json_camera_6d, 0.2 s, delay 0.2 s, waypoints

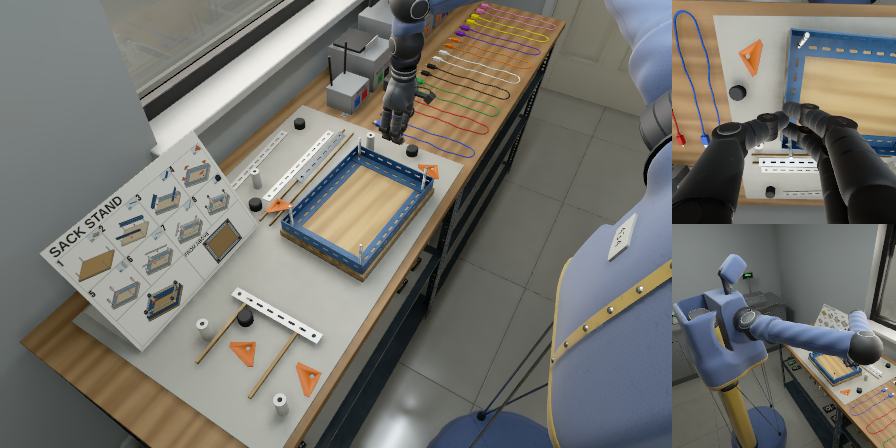R 164 -239 1268, 2 64 77, -57 64 -51, 0, tips 0 -5 174, 15 7 177, -15 7 177. Base. Camera 987, -2 -64 -77
{"arm": {"position": [0.164, -0.239, 1.268], "rotation": [0.822, 0.428, -0.376, -0.570, 0.643, -0.512], "gripper": 0.000, "thumb": [0.000, -0.005, 0.174], "index": [0.015, 0.007, 0.177], "middle": [-0.015, 0.007, 0.177]}, "base": [0.000, 0.000, 0.000]}

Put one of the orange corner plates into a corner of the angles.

{"arm": {"position": [0.164, -0.238, 1.268], "rotation": [0.822, 0.430, -0.374, -0.569, 0.641, -0.515], "gripper": 0.148, "thumb": [0.000, -0.084, 0.180], "index": [0.015, 0.088, 0.180], "middle": [-0.015, 0.089, 0.179]}, "base": [0.000, 0.001, 0.000]}
